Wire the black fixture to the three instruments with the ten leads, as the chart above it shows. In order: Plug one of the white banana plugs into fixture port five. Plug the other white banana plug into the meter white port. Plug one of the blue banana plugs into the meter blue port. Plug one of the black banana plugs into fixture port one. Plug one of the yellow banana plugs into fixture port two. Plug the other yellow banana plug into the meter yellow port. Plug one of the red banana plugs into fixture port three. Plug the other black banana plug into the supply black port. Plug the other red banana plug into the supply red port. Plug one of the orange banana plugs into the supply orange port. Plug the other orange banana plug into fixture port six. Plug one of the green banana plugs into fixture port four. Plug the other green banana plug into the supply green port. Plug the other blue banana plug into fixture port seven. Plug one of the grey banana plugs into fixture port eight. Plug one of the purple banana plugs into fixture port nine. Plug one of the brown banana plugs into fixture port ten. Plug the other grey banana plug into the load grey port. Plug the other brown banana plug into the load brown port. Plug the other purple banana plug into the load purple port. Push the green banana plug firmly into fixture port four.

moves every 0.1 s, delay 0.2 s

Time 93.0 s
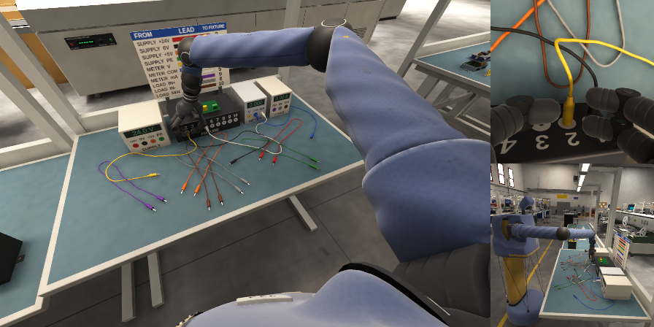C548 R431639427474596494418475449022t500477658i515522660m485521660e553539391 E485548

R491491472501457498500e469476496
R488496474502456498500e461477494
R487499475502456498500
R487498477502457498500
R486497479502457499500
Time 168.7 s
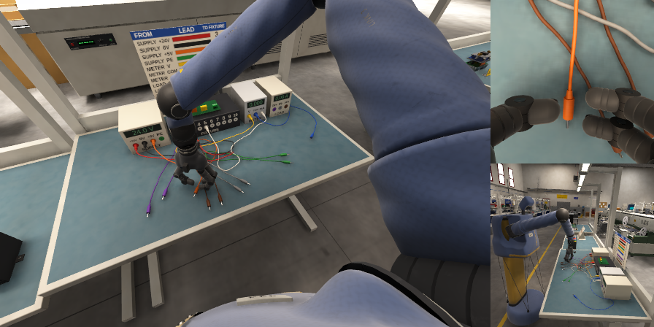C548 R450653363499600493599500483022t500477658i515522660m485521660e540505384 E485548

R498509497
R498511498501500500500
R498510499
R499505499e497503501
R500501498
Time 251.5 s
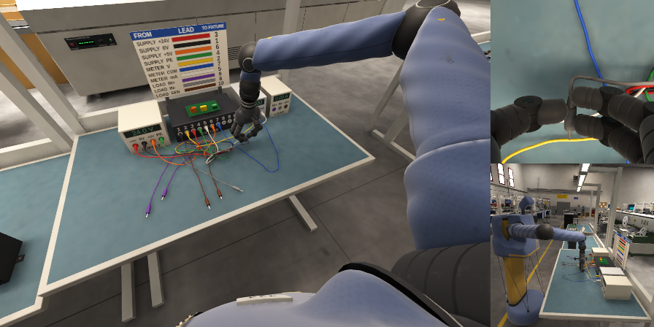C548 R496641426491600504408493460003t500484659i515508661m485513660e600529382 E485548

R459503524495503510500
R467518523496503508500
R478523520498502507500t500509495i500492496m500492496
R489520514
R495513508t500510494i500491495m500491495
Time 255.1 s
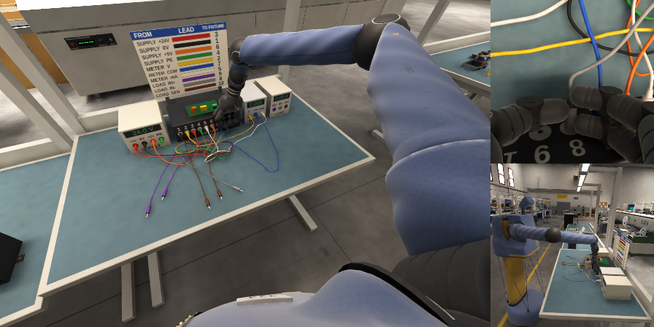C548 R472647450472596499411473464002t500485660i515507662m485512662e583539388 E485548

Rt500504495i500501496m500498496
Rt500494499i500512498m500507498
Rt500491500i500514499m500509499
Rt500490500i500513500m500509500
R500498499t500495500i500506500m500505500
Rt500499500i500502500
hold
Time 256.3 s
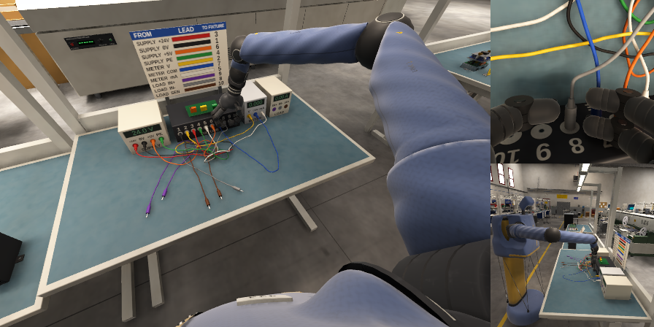C548 R474643448472596499411474464023t500477659i515522660m485522660e586536387 E485548

R479484457500475497500e480483502
R472493454501470497500e472481503
R470497455502466497500e465484504
R469498455502462497500e459485504
R469499454502461497500e458483502
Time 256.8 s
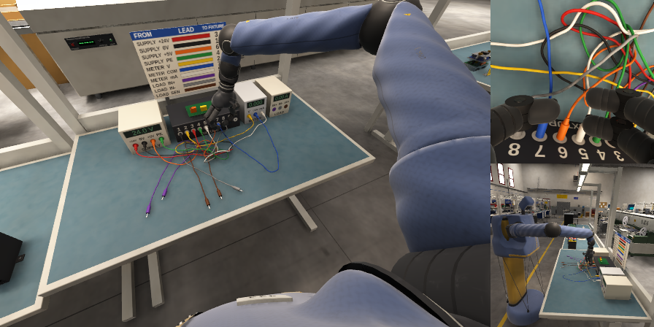C548 R464635426480597489438479425023t500477659i515522660m485521660e577526387 E485548

R469498455503460498500
R470498456503459498500
R471498458504459499500
R471499457504459500500e459483496
R472498457503459500500e459481494
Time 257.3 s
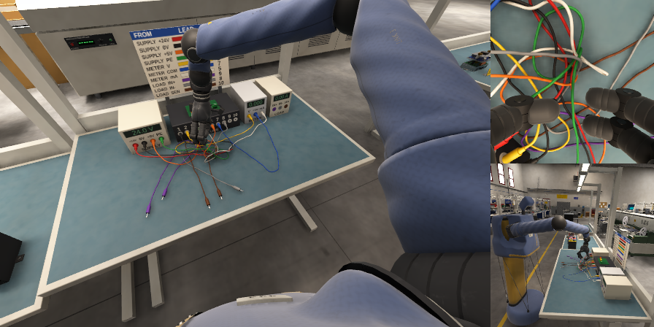C548 R448634403493599486506486401023t500477659i515522660m485521660e555516387 E485548

R472498457503459501500e458481492
R470499456503459502500
R470499455503460502500
R471500455503462503500
R471502455502463503500e465489489
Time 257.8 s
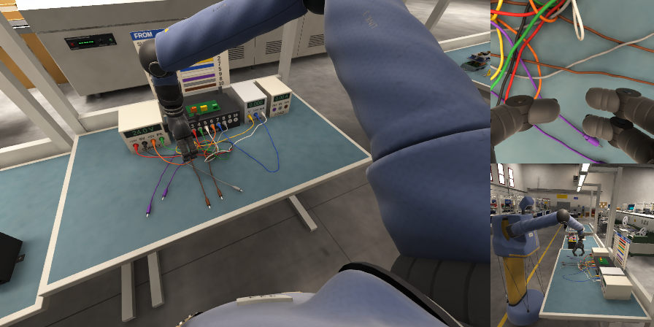C548 R435635383500599490568492427023t500477659i515522660m485521660e533506383 E485548

R473512458501466503500e464497491
R476522463501470503500
R483529474500477503500
R490532485500482502500
R497527494500489501500
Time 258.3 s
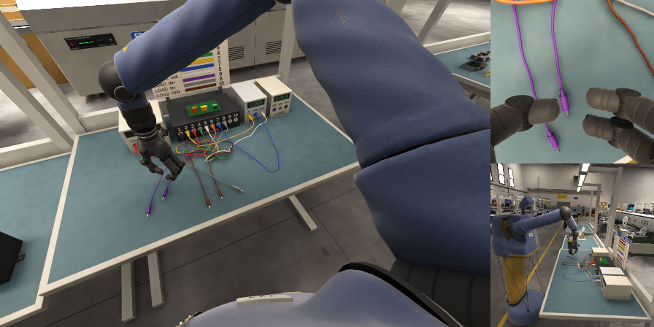C548 R421642362500600494598498480023t500477659i515522660m485521660e516505379 E485548

R499518497
R500509498500499501500
hold
hold
hold
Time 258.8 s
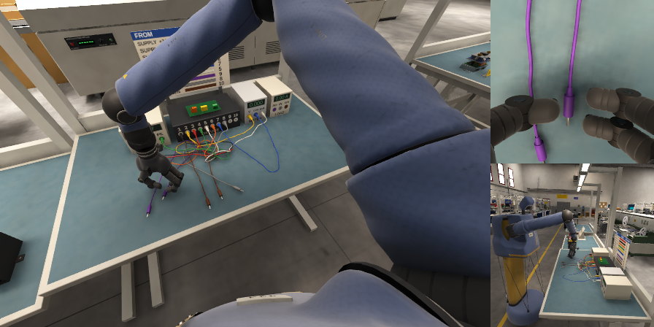C548 R419653359500600494600500494023t500477659i515522660m485521660e512511380 E485548

R498504500
R498509501
R498511500
R499510499
R499506498
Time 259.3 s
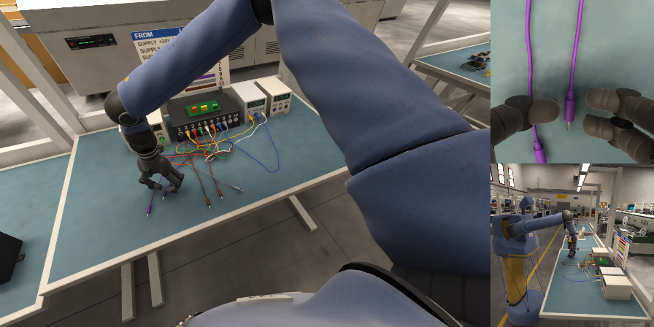C548 R419655360500600494600500494023t500477659i515522660m485521660e512513381 E485548

hold
R499499499
hold
Rt500504500i500496501m500495500
Rt500505500
Rt500505500i500495500m500495500
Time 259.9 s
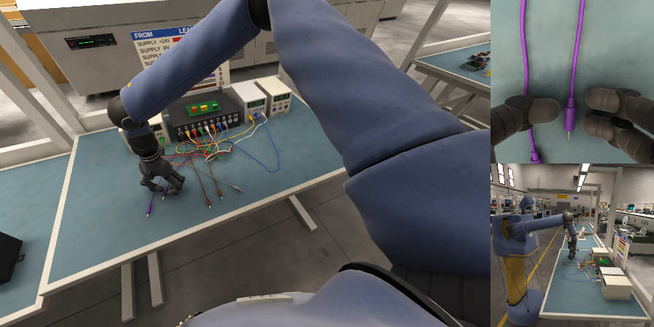C548 R419658360499600494600500494019t500478659i515520660m485519660e511515381 E485548

Rt500504500i500495500m500495500
Rt500503500i500495500m500495500
Rt500503500i500495500m500495500
Rt500504500i500495500m500495500
Rt500504500i500495500m500495500
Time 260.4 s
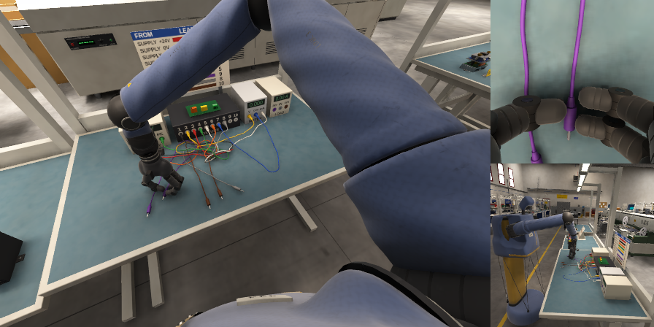C548 R419658360499600494600500494007t500484659i515514660m485513660e511515381 E485548

Rt500499499i500495500m500499499
Rt500503497i500498498m500496497
Rt500511493i500492495m500490494
Rt500518489i500488492m500485491
Rt500520488i500486492m500483491
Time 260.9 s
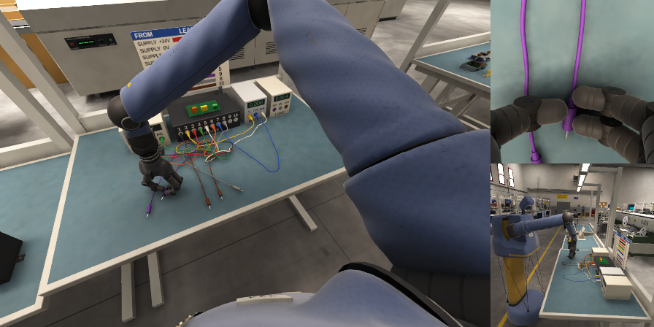C548 R419658360499600494600500494004t500484659i515510660m485512661e511515381 E485548

Rm500483490
Ri500486491
Rt500519487m500482490
hold
hold
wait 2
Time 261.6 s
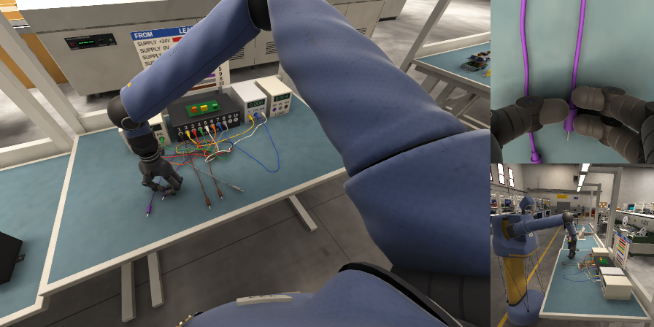C548 R419658360499600494600500494003t500486659i515509660m485512661e511515381 E485548

R499491499e498493497
R499482499500501500500
R499468499500506499500
R501458500500511498500
R505452505500517498500
R511452511499522498500
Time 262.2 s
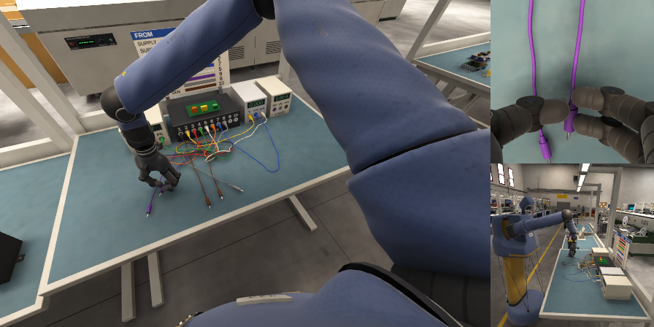C548 R419643360500600494598499483002t500486659i515508660m485512661e514506379 E485548

R521462521499526497500
R530474530499529497500e536493505
R535487535498531497500e540502508
R537495537497533497500e541509510
R537499538497534497500
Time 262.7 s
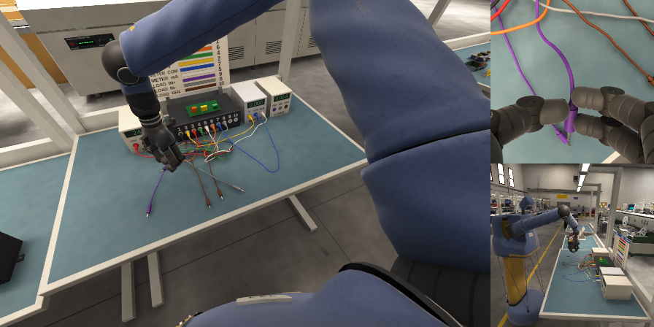C548 R431628373500600492580495441002t500486659i515508660m485512661e532500381 E485548

R537499538498536497500
R537499537497537498500
R538499537497537498500
R538500537497538499500
R538499537497538499500e546517502
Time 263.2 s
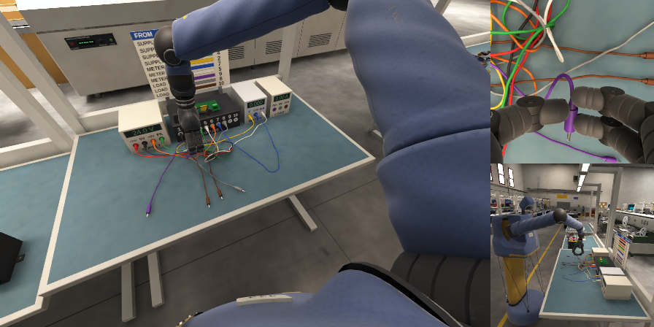C548 R452629393496599486526487404002t500486659i515508660m485512661e557508385 E485548

R538499537496537500500e546517500
R537498537497537500500e546518498
R538499537498535501500e545518496
R537500537498534501500e543518495
R535503538498532502500e538519495
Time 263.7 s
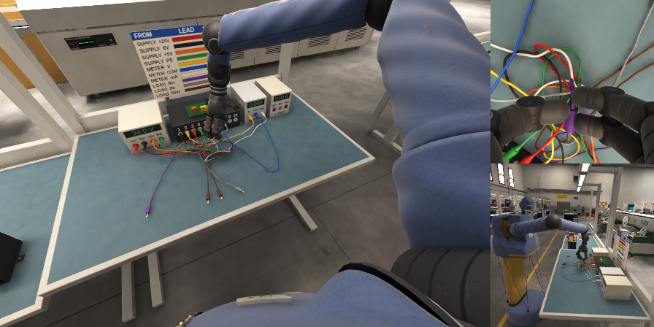C548 R472628414485598485460481411002t500486659i515508660m485512661e582517384 E485548

R532508539498530502500
R524517539499527502500
R513526537499524501500
R503530531500520501500
R496528523501515501500
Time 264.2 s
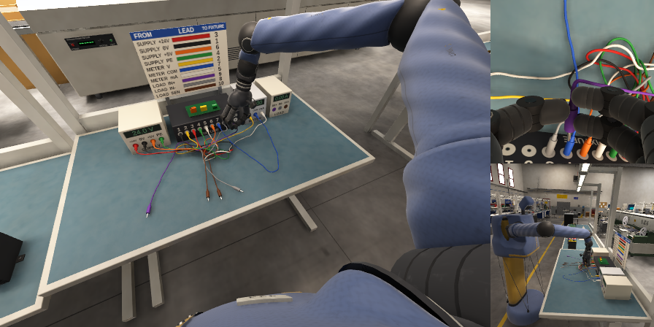C548 R486636435476597491420475445002t500486659i515508660m485512661e596529383 E485548

R494521514501508501500
R495513507501503500500e491509504
R497505503e495503502
R498501500501500500500e497502501
R499499499
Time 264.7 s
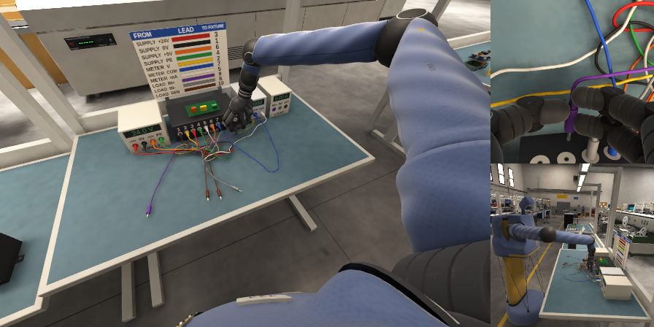C548 R485647443474596495413474458002t500486659i515508660m485512661e594536385 E485548

hold
hold
hold
R497498504501500500500
R494498509502501501500
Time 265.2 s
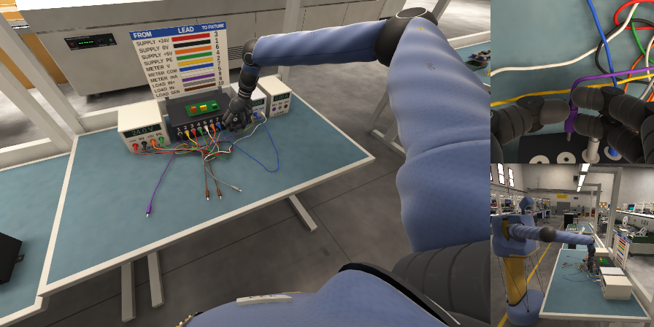C548 R485646443474596495413474457002t500486659i515508660m485512661e594535385 E485548

R493499511502501501500
R495499510
R495499510
R495499509
R495498508
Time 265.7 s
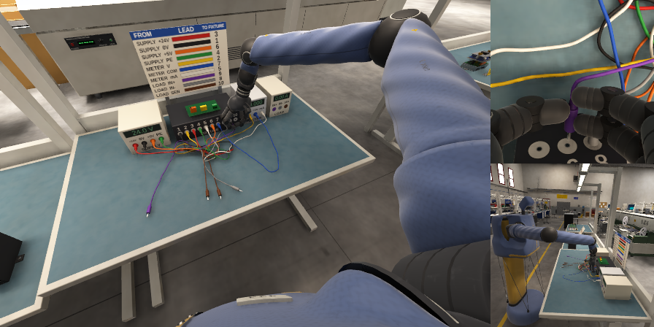C548 R482647449472596497413474458002t500486659i515508660m485512661e590536386 E485548

R496498507
R496498508
R495498508
R495498509
R494498511
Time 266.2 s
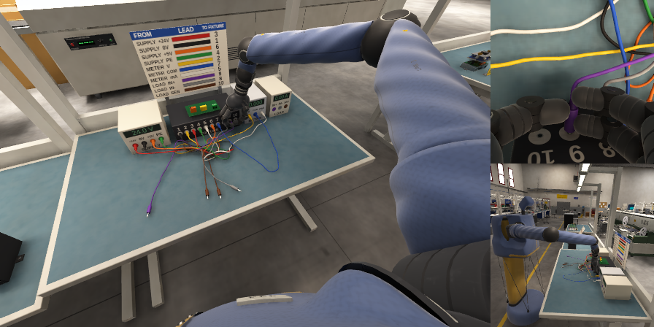C548 R480647453473596497413474458002t500486659i515509660m485512661e586537387 E485548

R495498508
R496498507501500500500
R498498504
R499498501
R499498500
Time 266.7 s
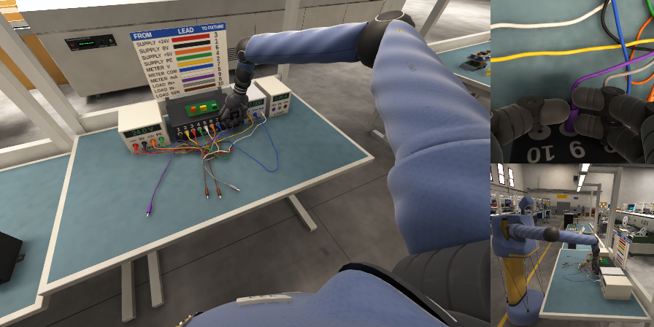C548 R479647455473596497413474458002t500486659i515509660m485513662e584537388 E485548

hold
hold
R499498498
hold
hold
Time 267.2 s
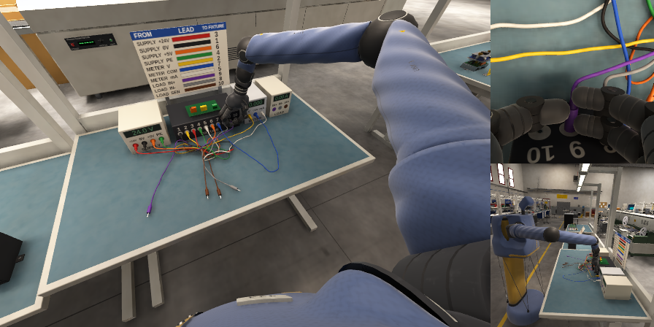C548 R480647454473596498413474458002t500486659i515509660m485512662e586537387 E485548

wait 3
R500498498
hold
hold
Rt500512492i500493494m500489493
Rt500499498i500505498m500501497
Rt500491501i500512500m500508499
Rt500490501i500513500m500510499
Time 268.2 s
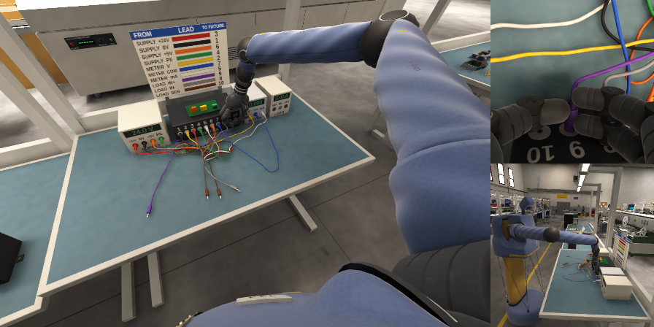C548 R480647453473596497413474458002t500486659i515509660m485513661e586537387 E485548

Rt500492500
Rt500497499i500504500m500504500
Rt500500499m500501500
R500497498i500499500
R502491496m500499500
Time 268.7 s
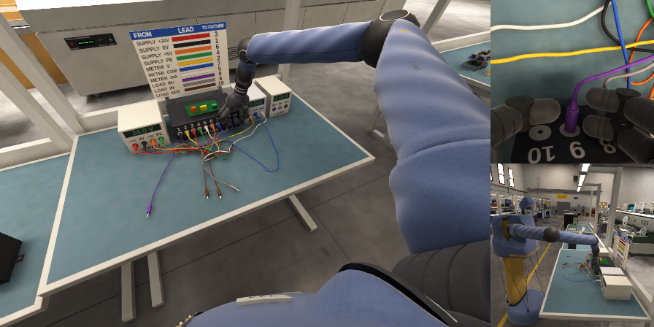C548 R480647453473596497413474458023t500477658i515522660m485522660e586537387 E485548

R504483492500498500500
R505475482500492500500
R503472471500484499500
R498477460500474498500
R491486452500466498500e490479499
